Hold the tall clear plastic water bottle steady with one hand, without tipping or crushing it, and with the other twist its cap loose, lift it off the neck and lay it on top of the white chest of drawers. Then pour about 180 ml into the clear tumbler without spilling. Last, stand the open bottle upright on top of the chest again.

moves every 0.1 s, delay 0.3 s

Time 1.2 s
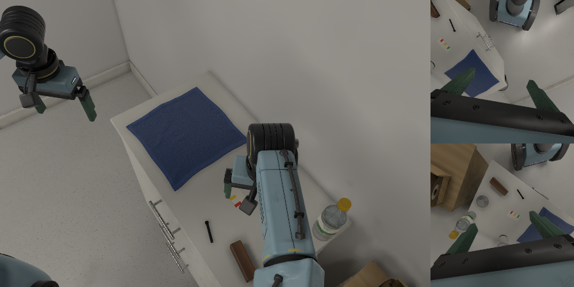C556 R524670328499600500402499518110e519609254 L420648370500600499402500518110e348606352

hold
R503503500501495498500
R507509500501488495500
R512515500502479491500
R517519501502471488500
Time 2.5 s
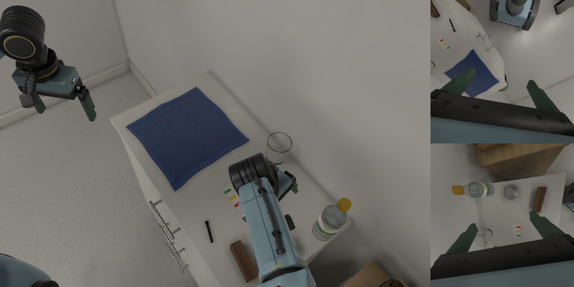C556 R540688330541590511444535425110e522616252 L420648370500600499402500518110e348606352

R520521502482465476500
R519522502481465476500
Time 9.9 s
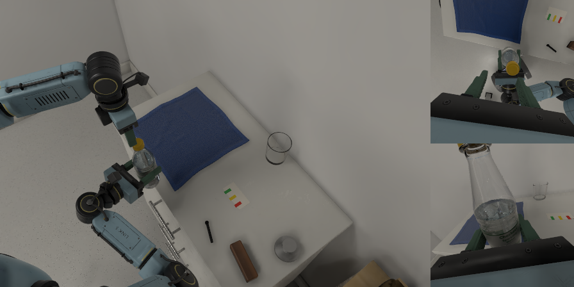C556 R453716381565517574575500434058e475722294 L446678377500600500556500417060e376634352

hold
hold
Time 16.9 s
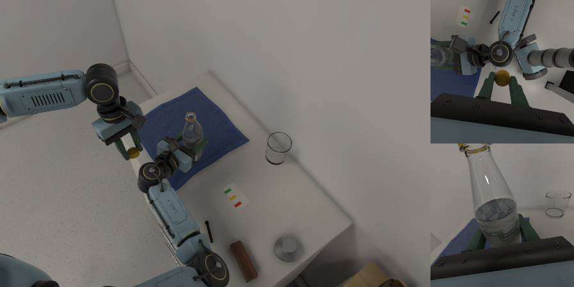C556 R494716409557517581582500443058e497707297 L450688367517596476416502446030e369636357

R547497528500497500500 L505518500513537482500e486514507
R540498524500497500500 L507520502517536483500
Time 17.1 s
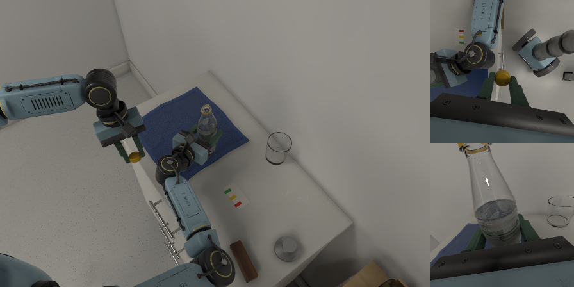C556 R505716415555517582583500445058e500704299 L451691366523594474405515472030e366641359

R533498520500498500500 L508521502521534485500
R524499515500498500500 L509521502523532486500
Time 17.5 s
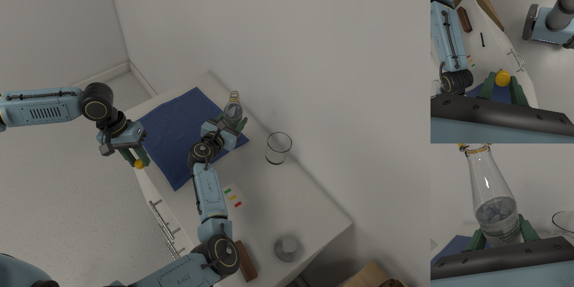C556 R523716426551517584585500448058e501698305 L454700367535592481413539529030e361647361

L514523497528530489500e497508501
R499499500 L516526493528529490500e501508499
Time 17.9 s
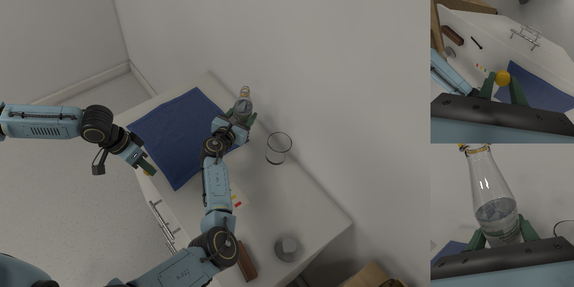C556 R527715429550517585586500449058e501696308 L459710367547588497445532577030e359652362

L525546486519514497500e526522488
L527548492512499501500e535523481
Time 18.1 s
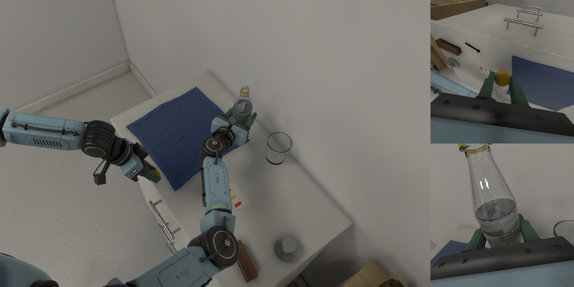C556 R527715429550517585586500449058e500695308 L463716365554584504466518592030e360655362

L525549498505486503500e542528474
L520539502500481504500e536527473
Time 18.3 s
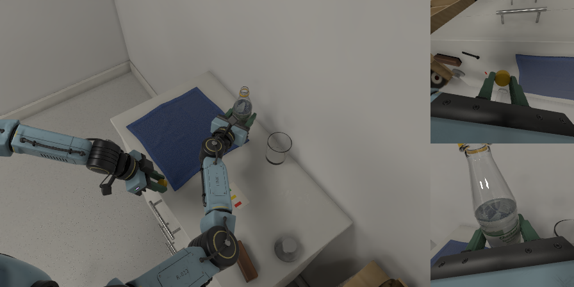C556 R527716429550517585586500449058e501695308 L468726362557582510477505597030e365660359

L512525503498483503500e526522478
L505513502499489501500e512513488
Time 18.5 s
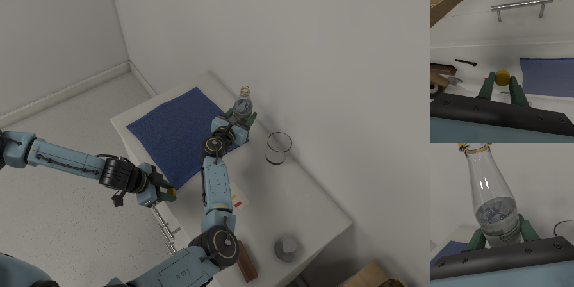C556 R527716429550517585586500449058e501696308 L474737361554582518469500595030e374666354

hold
hold
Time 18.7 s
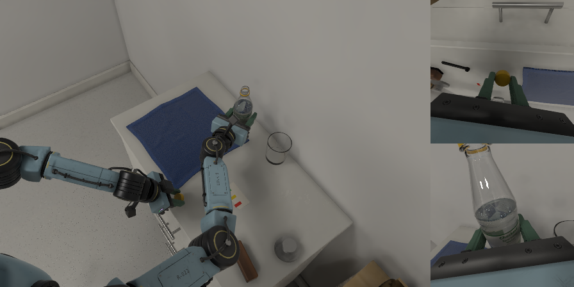C556 R527716429550517585586500449058e501695308 L477743361549584523457500590030e379671349

hold
hold
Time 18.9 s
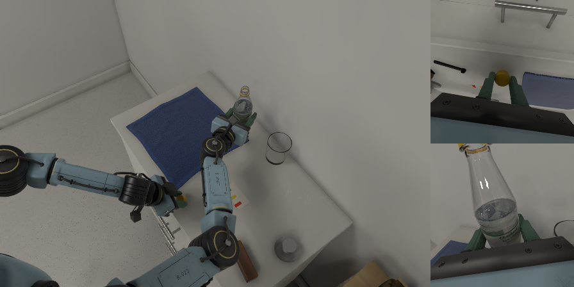C556 R527716429550517585586500449058e501696308 L478744361549584525454500589030e380672348

L499506500500500501508
L499513500
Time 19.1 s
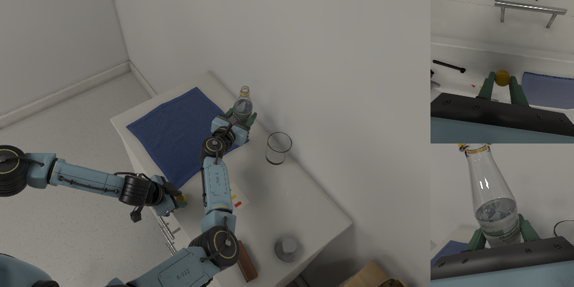C556 R527716429550517585586500449058e501696308 L477744361549584525454500589030e380672348

L500513499
L500510499e499511496
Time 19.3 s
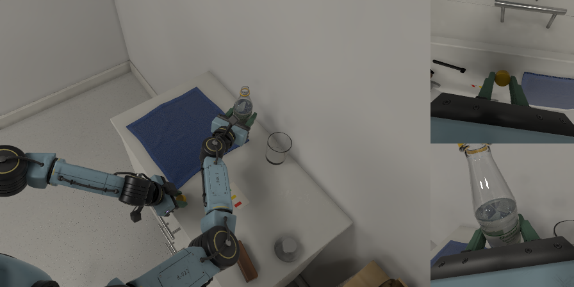C556 R527716429550517585586500449058e501696308 L477745362548584525454500589030e380672347

L499509499e498513496
L498510499e498512496
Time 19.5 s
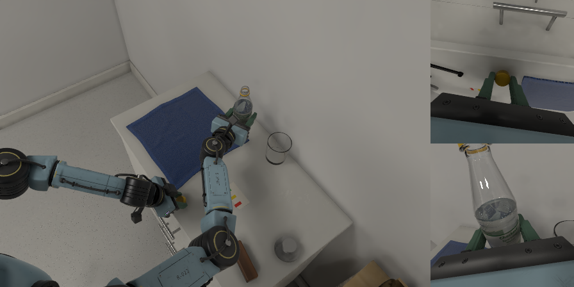C556 R527716429550517585586500449058e501696308 L477747362548584526454499589031e381674346

L497510499
L496509498499500501508
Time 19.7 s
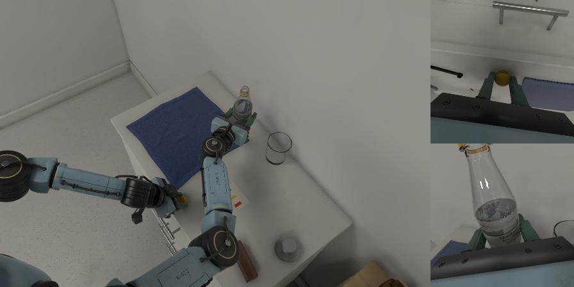C556 R527716429550517585586500449058e501696308 L478747362549583526454499589031e380676346

hold
hold
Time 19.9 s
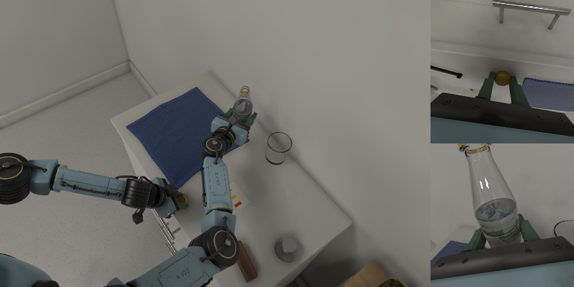C556 R527716429550517585586500449058e501695308 L478748362549583526454499589031e380678345

hold
hold
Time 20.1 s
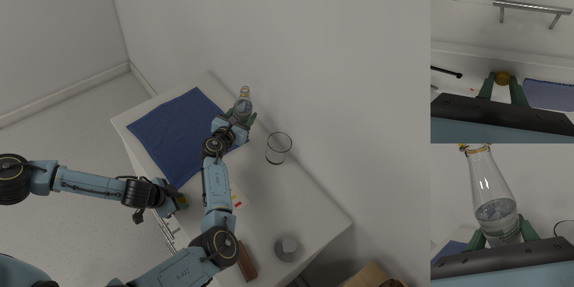C556 R527716429550517585586500449058e501695308 L478748362550582526454500589031e380678346

R500499500502500504500 L496504498499500503524
R499499500504500508500 L496500498
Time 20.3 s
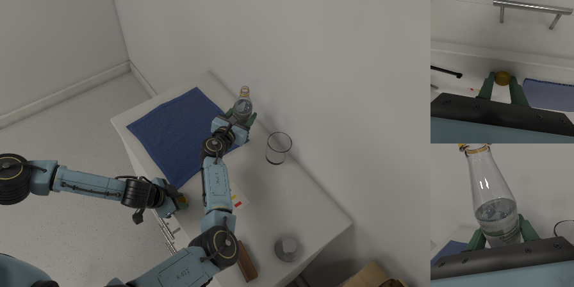C556 R527716429550517585586500449058e501695308 L478748362550582526454500589031e380678346

R499499500506500511500
R499498500509500514500 L499498495
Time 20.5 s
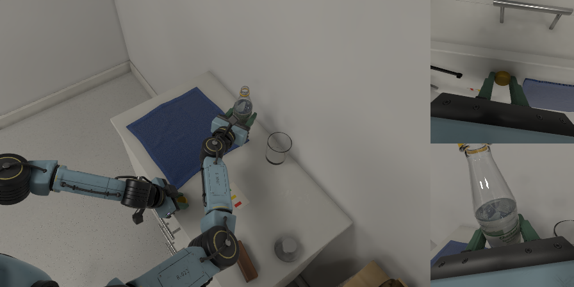C556 R527716429550517585586502449058e501696308 L478748363549583526453500588044e380678346

R498498501511500518500 L495491497500500500500
R497500502511500520500 L490483496
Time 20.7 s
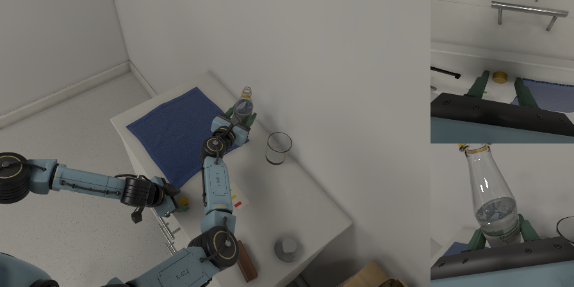C556 R527716429549518586585511449058e501696307 L477748362548584525454500589055e380677346

R498501501511500520500 L483474491
R499502501512500520500 L477468487e476478522
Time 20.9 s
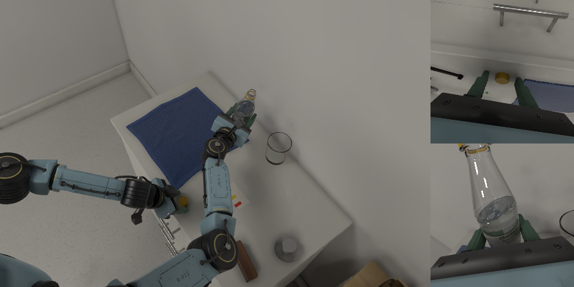C556 R527716429546517587583527451058e500698307 L477747361548584525454500589055e379677347

R499505500512500520500 L470467484e473476522
R498508501511500520500 L464468480e469479520
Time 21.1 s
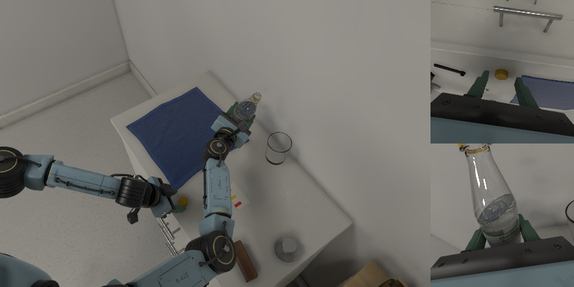C556 R526716430544516588578543454058e498699306 L473741359548584525454500589055e375674351

R498509501511500519500 L460471477e466482518
R498509500512500519500 L458475476e467484515
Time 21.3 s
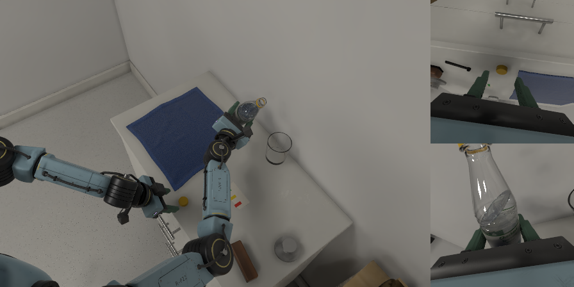C556 R526717430542514590570558458058e496702306 L467734356548584525454500589055e369668356

R499510500512500520500 L457478476e469486512
R499509500512500520500 L457478476499500500500e469486510
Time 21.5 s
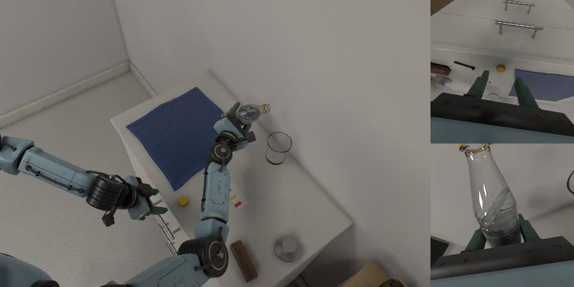C556 R526719430540512591561571464058e493705306 L458728351548584525454500589055e362664360

R499509500511500520500 L457478476e470487508
R499507500511500519500 L457478476e472488506
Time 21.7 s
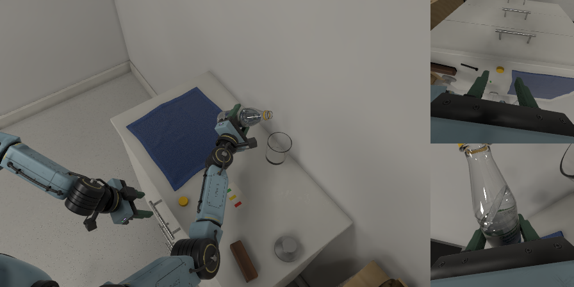C556 R526721430538510592549582471058e488708307 L449723347548584526454499589055e355661363

R500504500509500515500 L459480477e474487505
R499502499506500511500 L462482479500500500500e478487503
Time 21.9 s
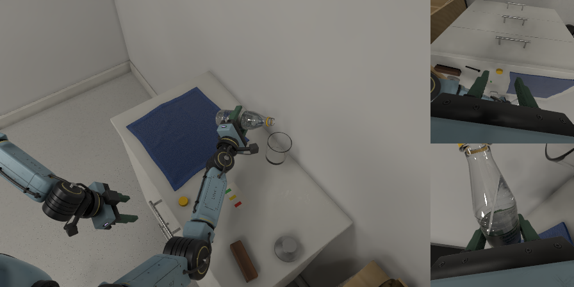C556 R526724430537507593536591479059e482710309 L439718342549584525454500589055e349658365

R500499500504500508500 L471486483
R500499500503500506500 L480490488
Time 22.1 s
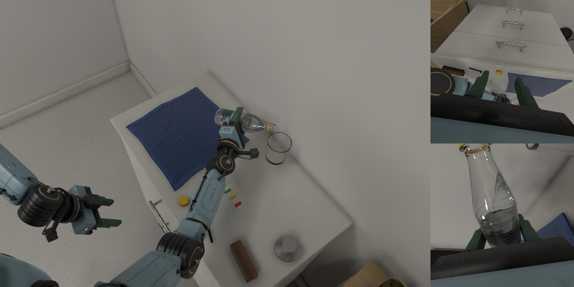C556 R525725430536505593525596485059e478711311 L430714337548584525454500589055e343656366

R500499500503500505500 L490495494
R500499500502500504500
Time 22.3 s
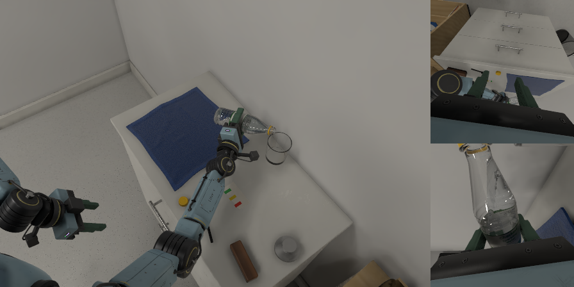C556 R525725430536504593520597488059e478711311 L425711334549584525454500589055e341654366

R500498500502500503500
R500496500502500502500
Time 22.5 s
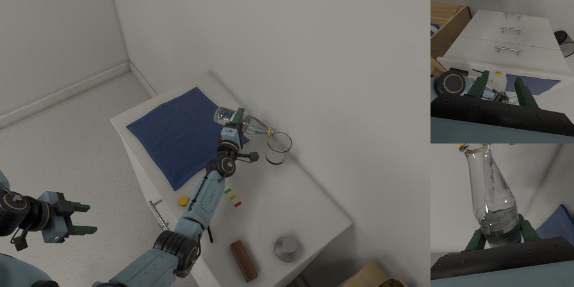C556 R525725430535503593515598491059e477711311 L421709332549584525454500589055e338653367

R499495500502500502500
R500495500502500503500
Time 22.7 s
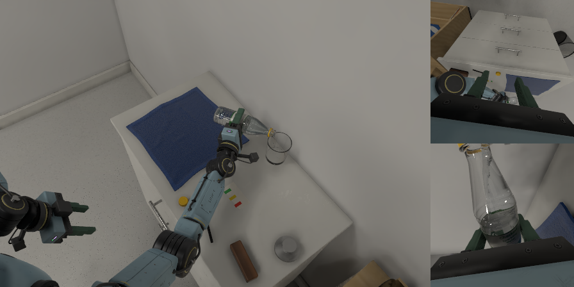C556 R526725430535503594513599492059e477711311 L421709332548584525454500589055e338653367

R500496500501500503500
R500496500501500502500
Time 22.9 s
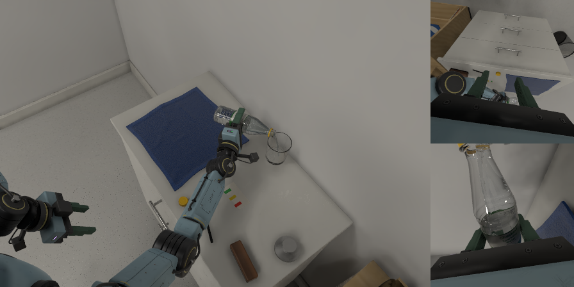C556 R525724430535502594511599493059e477711311 L421709332548584525454500589055e338653367

R500497499501500502500
hold
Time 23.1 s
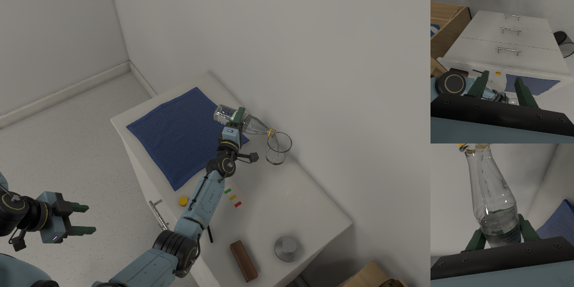C556 R525723430535502594509599494059e477711311 L421709332548584525454500589055e338653367

R500498500501500501500
hold
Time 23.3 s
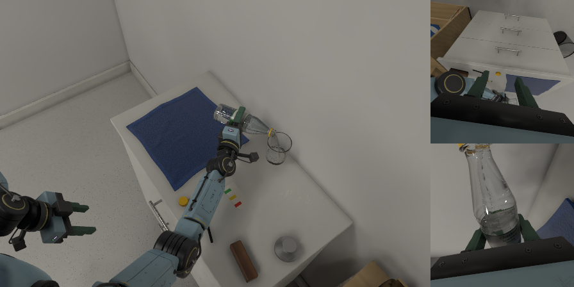C556 R525723430535502594508600495059e478711310 L421709332548584525454500589055e338653367

R500498500501500501500
hold
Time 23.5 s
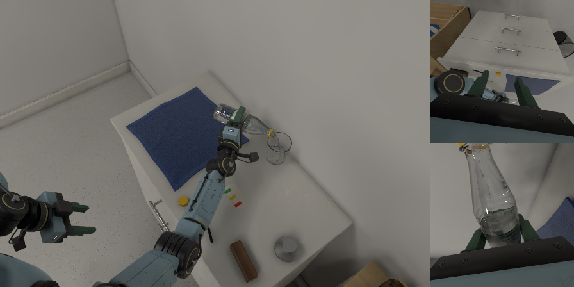C556 R526723430535502594507600496059e478711310 L421709332548584525454500589055e338653367

R500498500
R500498500501500501500
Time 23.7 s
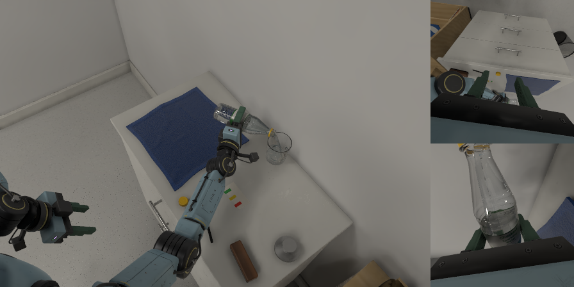C556 R526723430535501594506600496059e477711311 L421709332548584525454500589055e338653367

hold
R499498500
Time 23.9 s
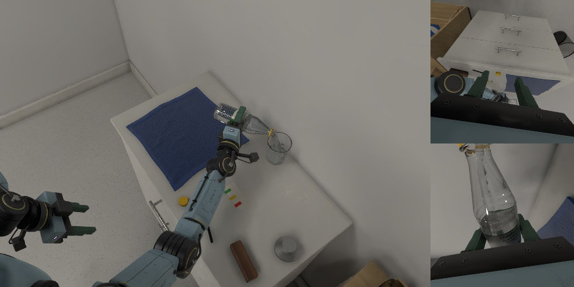C556 R526723430535501594506600496059e477711311 L421709332548584525454500589055e338653367

R499498500500500501500
hold
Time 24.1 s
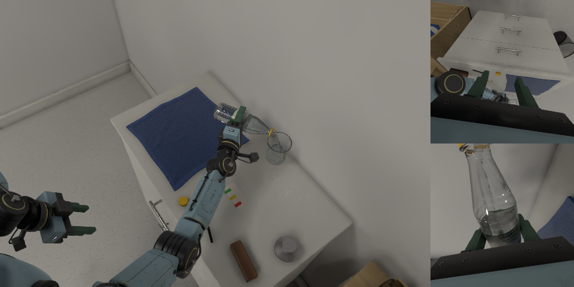C556 R526722430535501594505600497059e477711311 L421709332548584525454500589055e338653367

R500499500501500501500
R500499500
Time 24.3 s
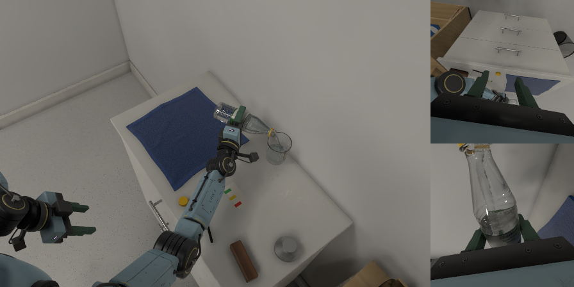C556 R525722430535501594505600497059e478711311 L421709332548584525454500589055e338653367

R500498500500500501500
R500498500500500501500
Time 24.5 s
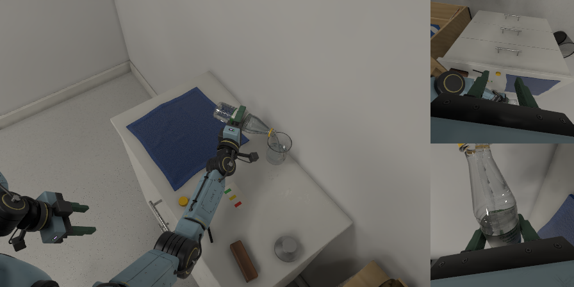C556 R526722430535501594504600498059e477711311 L421709332548584525454500589055e338653367

R500498499
R500498500501500501500
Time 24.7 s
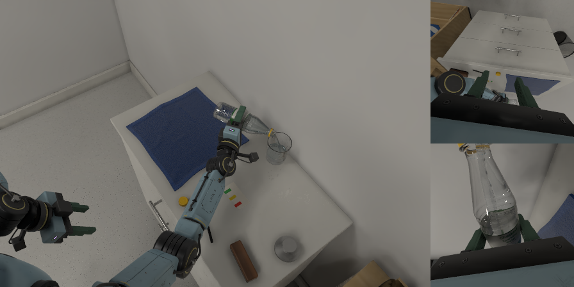C556 R525722430535501594503600498059e478711310 L421709332548584525454500589055e338653367

hold
hold
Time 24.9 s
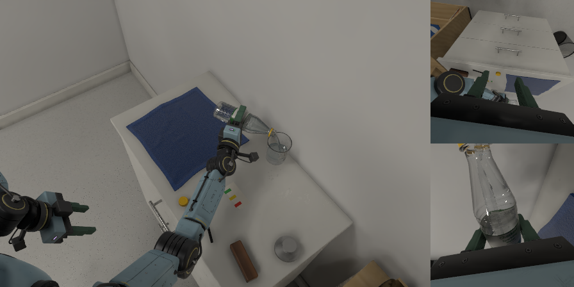C556 R525721430535501594503600498059e478711310 L421709332548584525454500589055e338653367

hold
hold
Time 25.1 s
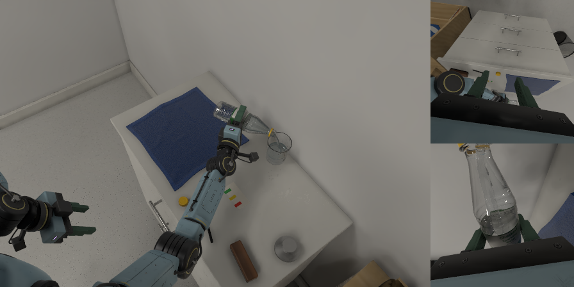C556 R526721430535500594502600499059e478711310 L421709332548584525454500589055e338653367

hold
hold
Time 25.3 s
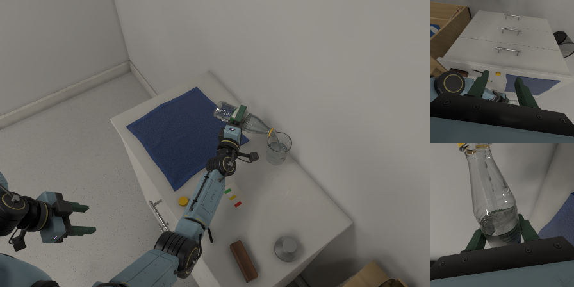C556 R526721430535500594502600499058e478711310 L421709332548584525454500589055e338653367

hold
R499498499501500502500
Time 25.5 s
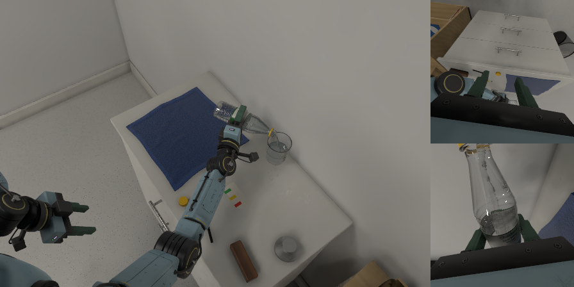C556 R526721430535500594502600499058e478711310 L421709332548584525454500589055e338653367

R499497499502500503500
R500497500
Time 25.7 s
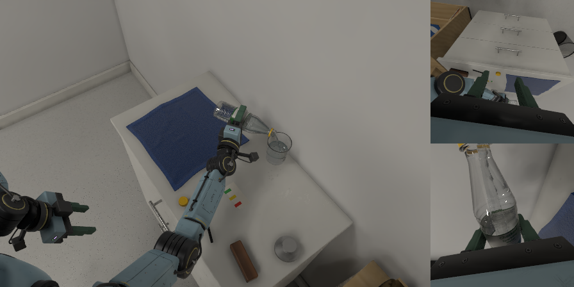C556 R526721430535500594502600499058e478711310 L421709332548584525454500589055e338653367

hold
R500498500500500501500
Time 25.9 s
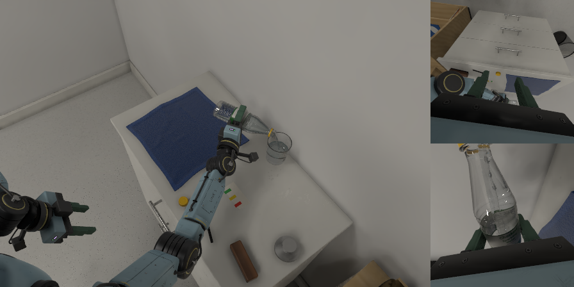C556 R525721430535500594500600500058e478711310 L421709332548584525454500589055e338653367

R500498500
R500498500501500501500
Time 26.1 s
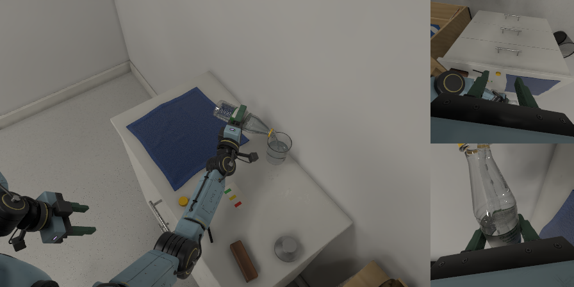C556 R525720430535500594499600501058e478711310 L421709332548584525454500589055e338653367

R500498500
hold
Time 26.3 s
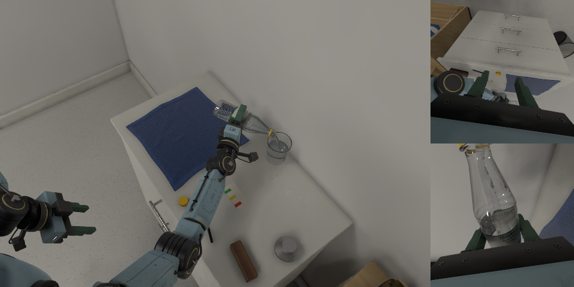C556 R525720430535500594498600500058e478711310 L421709332548584525454500589055e338653367

hold
R500505499497500496500
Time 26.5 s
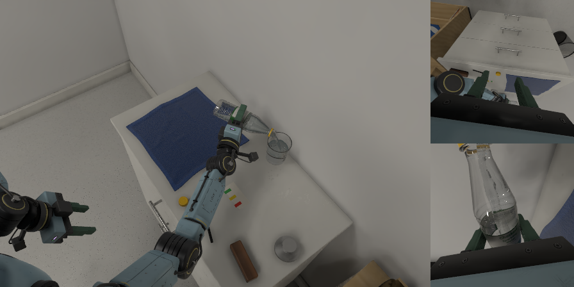C556 R525720430535500594498600501058e478711310 L421709332548584525454500589055e338653367

R500510499494500490500
R501513500492500484500
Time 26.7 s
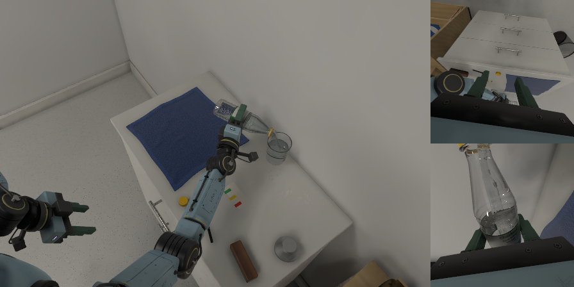C556 R525720430535500594498600501058e478711310 L421709332548584525454500589055e338653367

R500511500490500481500
R499504500488500481500
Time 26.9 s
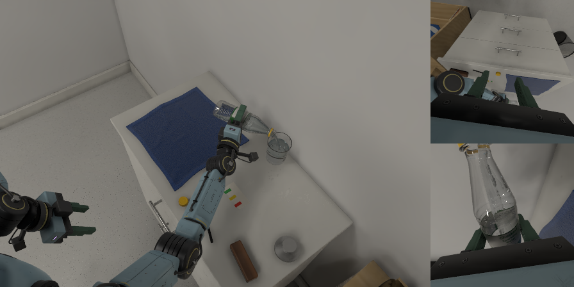C556 R525722430535501594505600497058e478711310 L421709332548584525454500589055e338653367

R500496500488500481500
R501492500489500481500
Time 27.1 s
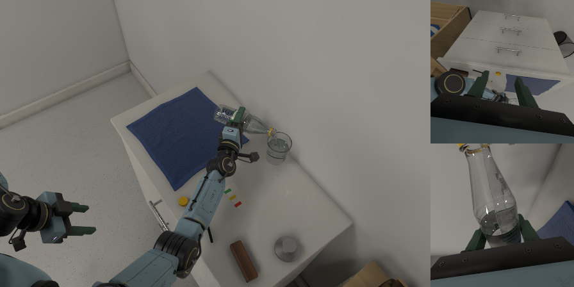C556 R525724430535503593519598489058e477711311 L421709332548584525454500589055e338653367

R501492499491500482500
R501494496494500488500
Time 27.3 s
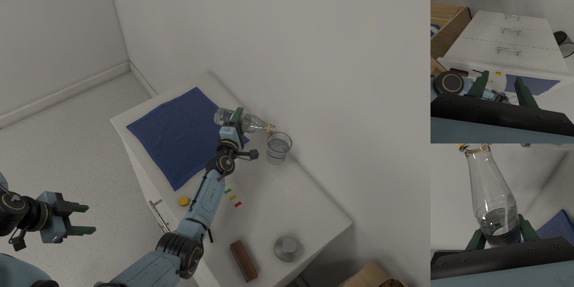C556 R525724430536507593532593480058e482710309 L421709332548584525454500589055e338653367

R501495492496500493500
R501496488495500492500
